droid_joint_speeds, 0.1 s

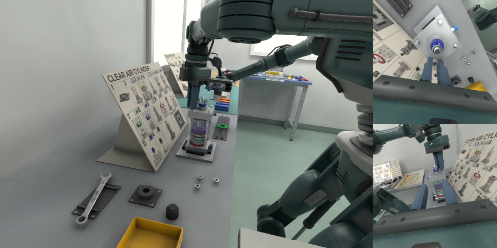R joints 39 70 -66 85 -6 70 -117, 424 -256 967, 12 99 -1, 99 -12 0, 34. L joints 90 5 -96 77 -89 84 -72, 477 -38 952, 2 0 -100, -59 81 -1, 12. Torso joints 416. Base. Camera 376 608 1143, 16 -92 -37, -98 -20 7

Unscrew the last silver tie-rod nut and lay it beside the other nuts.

[0.00, 0.00, 0.00, 0.00, 0.00, 0.00, 0.00, 0.69, -0.02, 0.04, 0.03, 0.01, 0.02, -0.02, 1.90, 1.00, 0.000, 0.000, 0.000, 0.00]
